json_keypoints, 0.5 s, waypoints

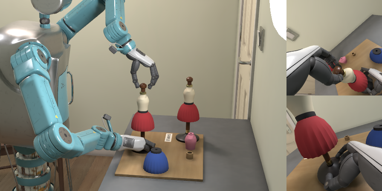R 448 -68 806, 30 82 -50, 94 -34 0, 35, tips 15 12 111, 15 81 112, 6 44 74. L 451 -63 1046, 0 1 -100, -100 5 0, 30, tips 16 -24 124, 24 -69 126, 7 -69 125. Base. Camera 453 -1709 1504, 0 96 -29, 100 0 1
{"right": {"points": [412.0, -166.1, 865.3, 421.7, -58.9, 805.5, 473.6, -77.6, 805.8], "thumb": [15.0, 12.1, 110.8], "index": [15.0, 81.1, 111.9], "middle": [6.4, 43.6, 74.1]}, "left": {"points": [451.1, -63.9, 1166.1, 426.2, -61.5, 1046.1, 476.0, -64.0, 1046.1], "thumb": [15.6, -24.3, 124.3], "index": [24.2, -69.4, 125.5], "middle": [6.8, -68.8, 125.2]}, "base": [0.0, 0.0, 0.000]}

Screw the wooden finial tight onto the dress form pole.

{"right": {"points": [411.1, -165.8, 860.0, 420.4, -58.8, 799.8, 472.0, -77.4, 799.8], "thumb": [10.3, 12.3, 110.9], "index": [14.2, 80.1, 112.1], "middle": [6.4, 43.6, 73.7]}, "left": {"points": [450.6, -62.9, 1165.1, 432.3, -80.3, 1045.2, 467.7, -45.1, 1045.1], "thumb": [15.7, -23.7, 124.3], "index": [23.9, -69.5, 125.5], "middle": [6.7, -68.3, 125.2]}, "base": [-0.1, 0.2, 0.000]}
